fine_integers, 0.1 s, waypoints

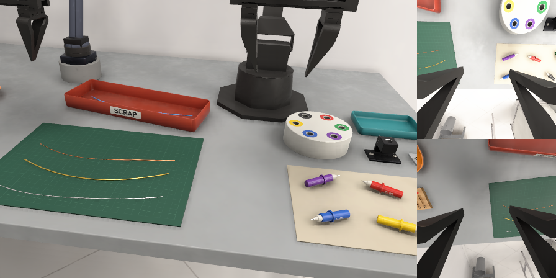R 286 32 148, 3 -1 -100, 5 100 -1, 66. L 350 473 182, 0 1 -100, 4 100 1, 66. Camera 806 422 326, -86 -8 -51, -12 99 4
28561,3174,14824,770,31134,-136,6600,35032,47290,18157,664,31370,182,6600

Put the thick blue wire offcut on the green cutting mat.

28561,3174,14824,770,31134,-136,6600,35032,47290,18157,664,31370,182,6420
